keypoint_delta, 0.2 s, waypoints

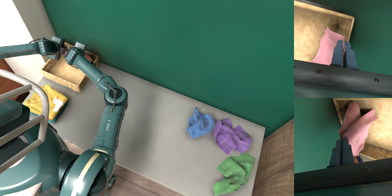R -290 979 797, -7 72 69, -36 62 -69, 2. L -395 1016 850, 12 77 63, 34 -63 70, 4. Base. Camera 1911, 4 88 48, 100 -5 0

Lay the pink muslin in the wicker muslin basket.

R490498486500518481503510485 L493502492501511487498513477 B500500500
